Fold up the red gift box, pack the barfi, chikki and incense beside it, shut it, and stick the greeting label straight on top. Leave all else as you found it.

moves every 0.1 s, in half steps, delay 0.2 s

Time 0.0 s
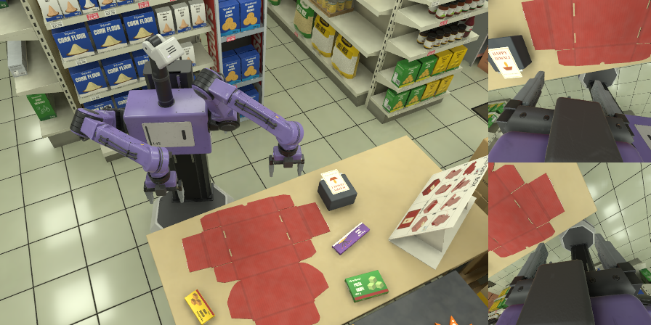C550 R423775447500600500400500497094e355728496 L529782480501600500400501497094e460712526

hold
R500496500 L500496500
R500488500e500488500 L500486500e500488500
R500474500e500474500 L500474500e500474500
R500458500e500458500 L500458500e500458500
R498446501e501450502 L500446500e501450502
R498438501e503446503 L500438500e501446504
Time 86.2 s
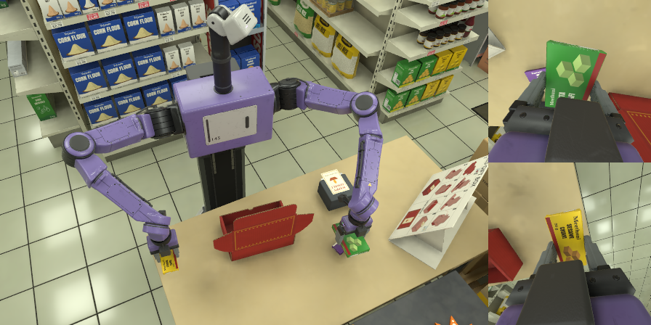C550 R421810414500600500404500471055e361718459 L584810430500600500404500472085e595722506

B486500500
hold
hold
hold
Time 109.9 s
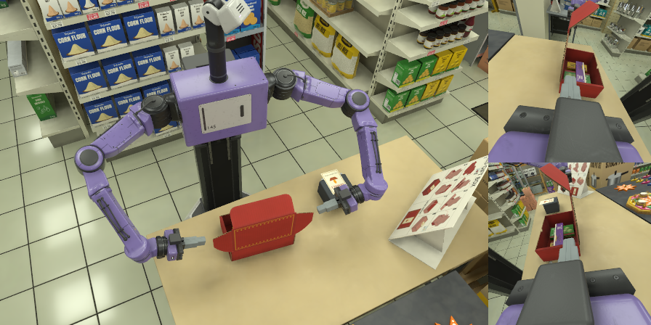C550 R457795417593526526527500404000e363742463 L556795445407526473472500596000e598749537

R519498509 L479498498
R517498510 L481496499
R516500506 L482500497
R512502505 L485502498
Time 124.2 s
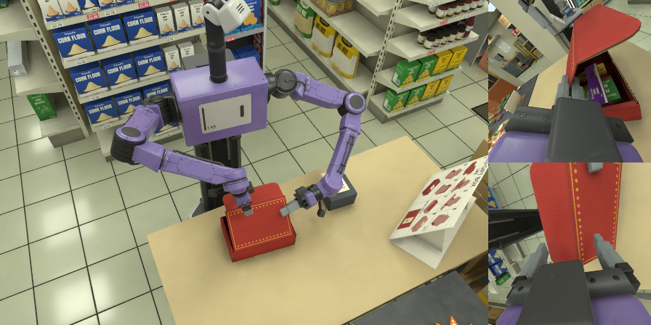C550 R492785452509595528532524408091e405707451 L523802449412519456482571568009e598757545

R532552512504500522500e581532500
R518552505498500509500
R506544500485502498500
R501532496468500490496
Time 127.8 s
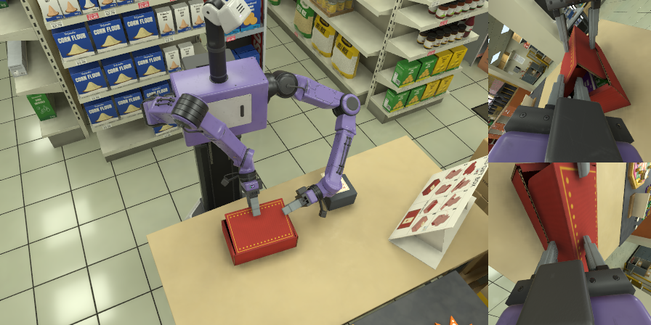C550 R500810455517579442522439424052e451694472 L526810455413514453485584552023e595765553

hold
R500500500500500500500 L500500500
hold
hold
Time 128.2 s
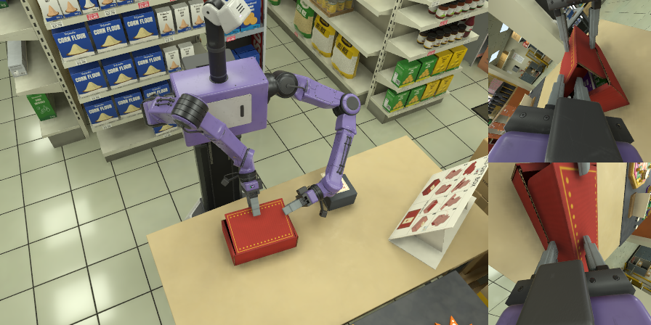C550 R500810455517580442522439424052e450694472 L526810455413514453485584553023e595765553

hold
hold
R499504498496500499500e505508496 L519500503509500502507
R500508500493500498500e509516493 L540500508518500505500
R500512500491502496500e510522491 L555500509525500507500
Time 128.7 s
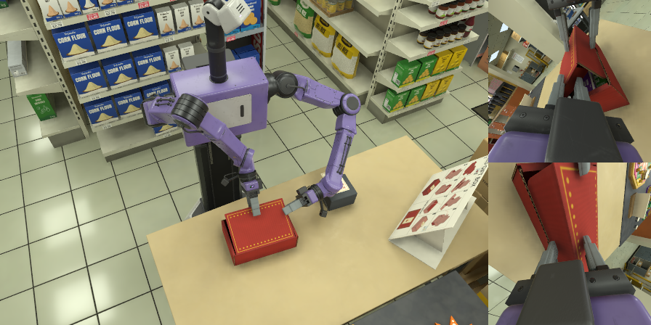C550 R500810455517580442522439424052e450694472 L526810455413514453485583553023e595765553

R500512500493502498500e504524484 L561500510529500508504
R499508502509502502500e472526458 L578488511534500509500
R497502505527500507500e442520442 L591472514540500509500
R494500510541500511500 L591454505543500511500
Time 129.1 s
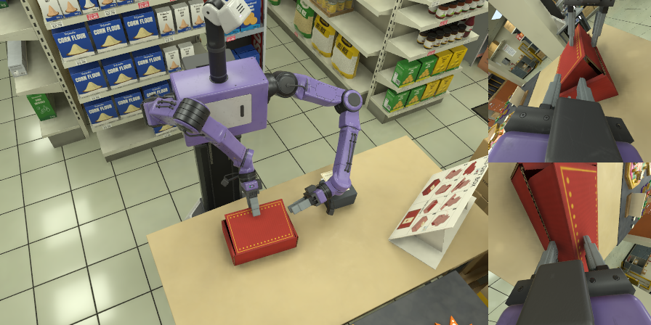C550 R500812456518577438521436426052e452697471 L535810457412517455481574565034e597761554

R494500514546500514509 L577440495545500512500
R493502519541500511500 L555428480546500514500
R494502523533500507525e461514474 L539424475543500513500
R497502518 L519444478529500508500
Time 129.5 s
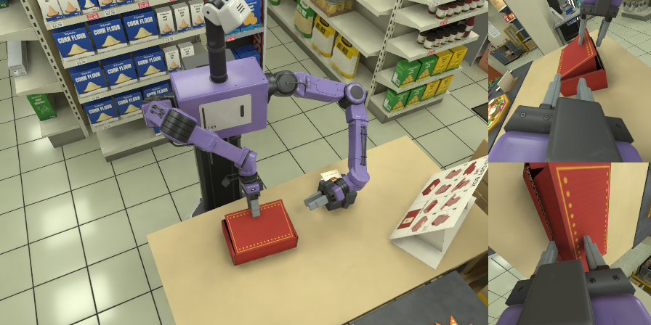C550 R499812458511590459525457413061e440700461 L551800457411522461476551583034e599753555

R497504513509500502505
R497514511 L501492496
R497524511
R497536511
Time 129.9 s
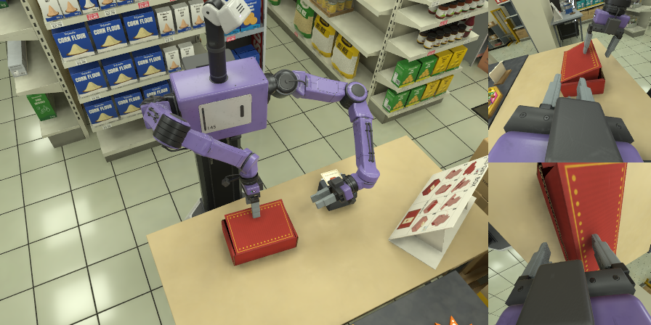C550 R498813460510594467526465410083e437701459 L554793454410524464475538589034e600751553

R496542509
R498542507
R499538504e515528494
R499528502
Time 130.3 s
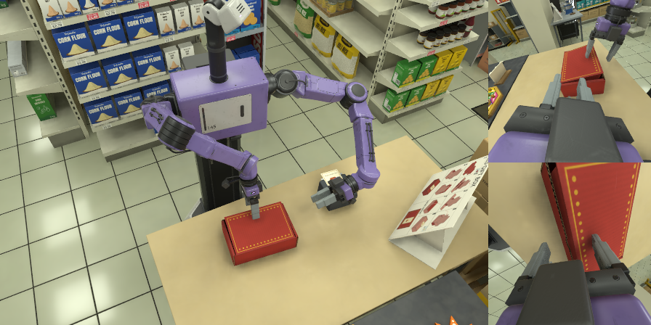C550 R498819462509594466526465410083e441705459 L554793454410524464474539589034e600751553

R499520502
R500512500
R498500501502500501478
R494464493511500503500
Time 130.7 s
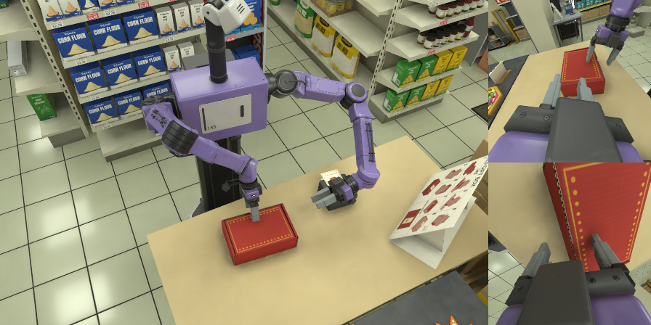C550 R498823462510594466525465410084e443707458 L554793454410524464474539589034e600752553

R484428486523500508470e425466484
R472410452529500508500e388470471
R456416425531500508480e372488468 L498498501
R445434401531500508500e375508469
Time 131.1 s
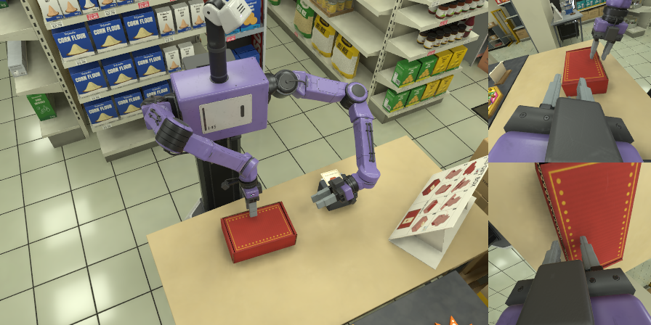C550 R496816460507596472526471408040e438704458 L554794454410524464474539589034e600752553

R440444392529500506480e387520476
R442448390527500509500e405526481
R444450397525500507500
R459464428518500505500
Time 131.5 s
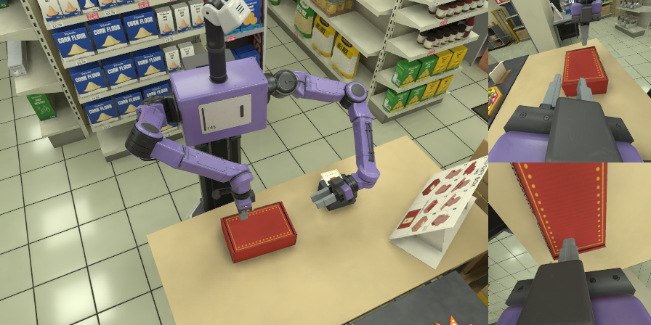C550 R488804444503599490527489404000e417704452 L554793454410524464474539589034e600752553

hold
R493494490
hold
hold
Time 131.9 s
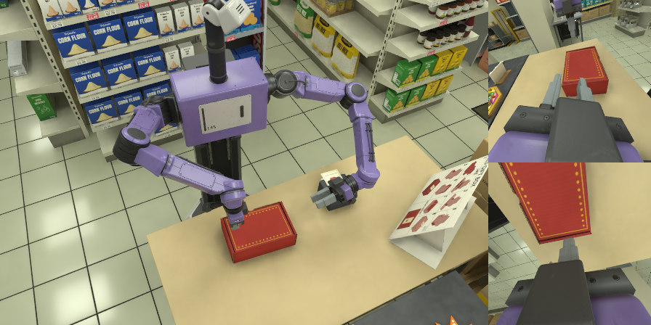C550 R481799433501600500527500404000e407707451 L554793454410524464474539589034e600752553

B500500501
B500500507
B500500520
R502500501 B499500535
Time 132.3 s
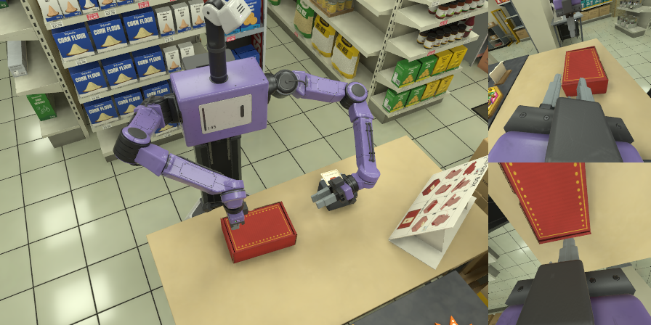C550 R482798433500600500528499404000e408707450 L554793455410524463474539588034e600752554

L503500503 B499500548
R505498503 L504500505 B499500559
L503500503 B499500568
R502500499 B499500573
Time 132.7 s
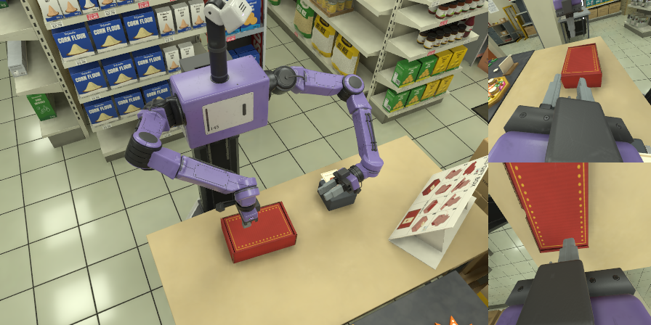C550 R494798436500600500538499407000e417707446 L564793465415524454465539585034e599752566

B499500576
B499500575
B499500572
B499500566
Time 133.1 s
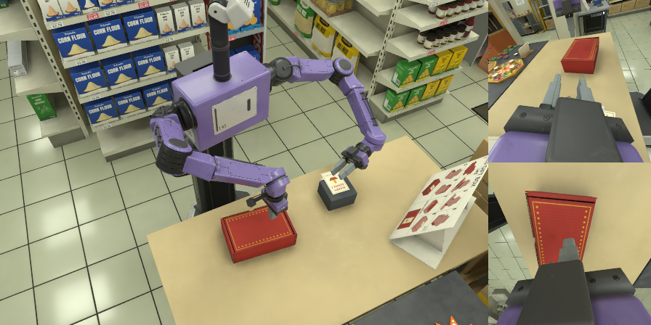C550 R522798447500600500559499419000e446707438 L582793492428524435445539574034e591751601

B499500558
B499500546
R498500499 B499500533
B499500519
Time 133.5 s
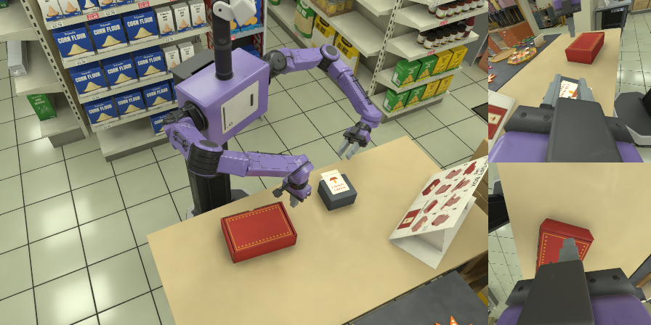C550 R538798458500600499571499430000e463707437 L590793512439524424434539565034e582751619

R497500497 L497500497 B497500503
R497500497 B486500485
L497498497 B470501467
R490496501 L491494498 B456502452
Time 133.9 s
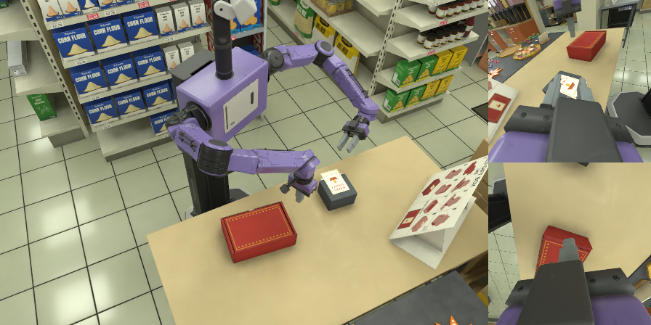C550 R541799461500600500574500433000e470707437 L591794518443524422431539562034e577751627

B448503444
B445503443
L500500500500502500500 B450503448
B460502459
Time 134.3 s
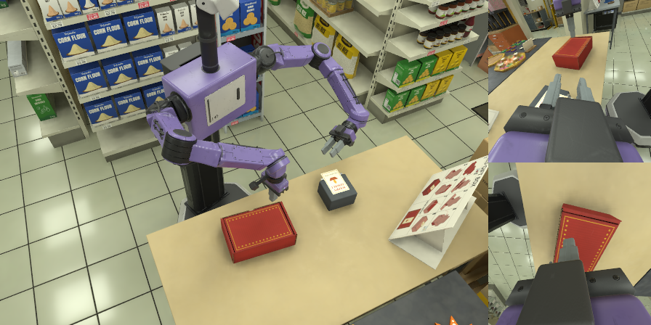C550 R513798464500600500564499423000e443707449 L570793513432524431441539571034e574752623

B475501475
L508504498
R507502496 L506504500
hold
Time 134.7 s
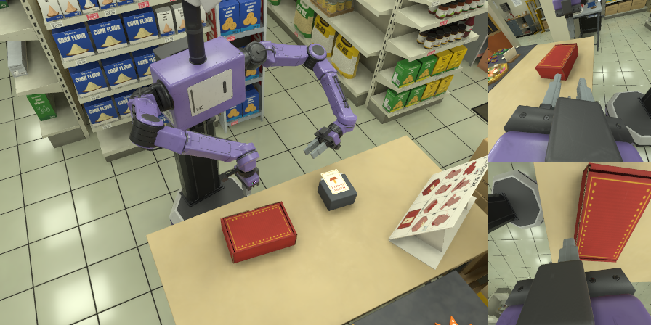C550 R492798470501600499555499417000e417707464 L555793513425524439450539577034e570752620

L502502499
R497498503 L496498501500498500500
hold
hold
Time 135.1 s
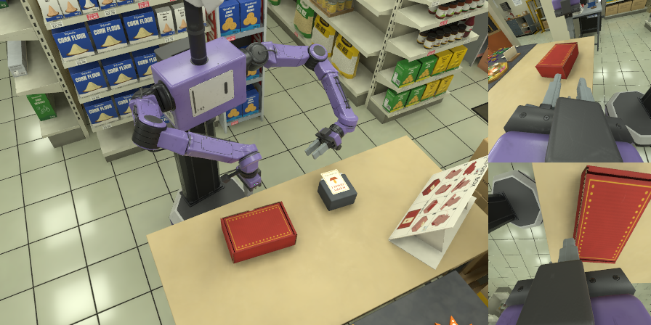C550 R494798469500600500555500417000e418707464 L556794512425524439449538577034e569752620

hold
hold
L498500499
L490502494499502498500
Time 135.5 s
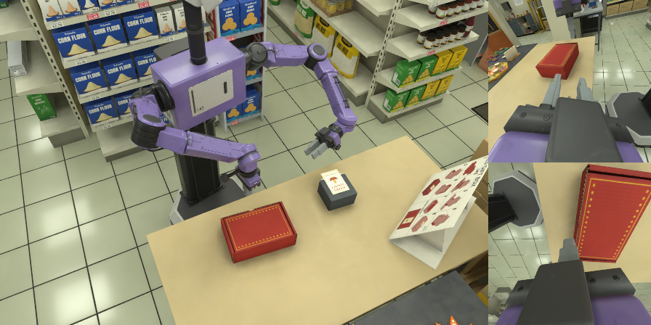C550 R494798469500600500555499417000e418707464 L556794512425524438449538577034e569752621

L480506489498502494500
L469512480497504490500e504498486
L457518473496504487500e507496479
L445520466495506483500e509494473
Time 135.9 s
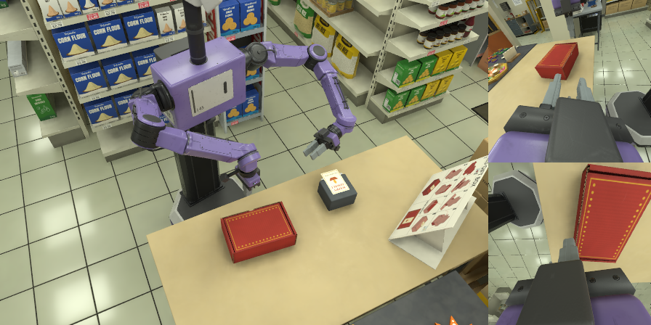C550 R493798469500600499555499417000e418707464 L553794511425525439451540577034e570752619

L431524461493508477500e510492468
L422528460492512471500e511488464
L416530461488512466500e511482459
L411534465485514461500e512476453
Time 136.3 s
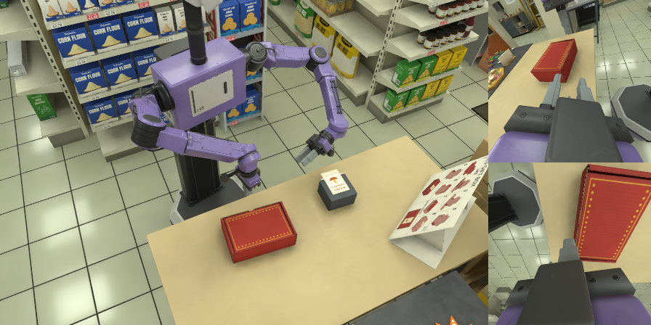C550 R493798469500600499555499417000e418707464 L542799504426532441460549578034e571751614

L411534471483516455500e512468453
L415536478479518448500e511460451
L421534487476520444500e510452454
L433534498471520442500e507442450
